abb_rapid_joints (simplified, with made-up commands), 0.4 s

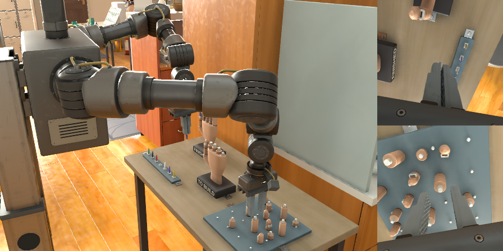R joints 95 37 -126 96 -56 1 50, 517 -324 90, 0 0 -100, -99 -14 0, 30. L joints 104 9 -114 110 -66 2 108, 465 77 196, 7 1 -100, -99 -14 -7, 2. Torso joints 791. Base. Camera -26 -1089 749, 36 85 -39, 92 -40 -1
T_ROB_R: MoveAbsJ [94.8,37.2,-126.4,96.0,-56.4,0.5,49.9], v10, fine, tool0;
T_ROB_R: g_MoveTo 30.0;
T_ROB_L: MoveAbsJ [103.9,8.8,-113.8,110.5,-66.2,1.8,107.9], v10, fine, tool0;
T_ROB_L: g_MoveTo 1.9;
Set_torso [791.0];
Set_base [0.0,0.0,0.0];

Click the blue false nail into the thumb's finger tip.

T_ROB_R: MoveAbsJ [95.0,37.3,-126.3,96.2,-56.6,0.6,50.0], v10, fine, tool0;
T_ROB_L: MoveAbsJ [108.3,1.0,-112.6,97.9,-67.1,9.6,104.2], v200, fine, tool0;
T_ROB_L: g_MoveTo 5.0;
Set_torso [788.7];
Set_base [0.1,0.0,0.0];
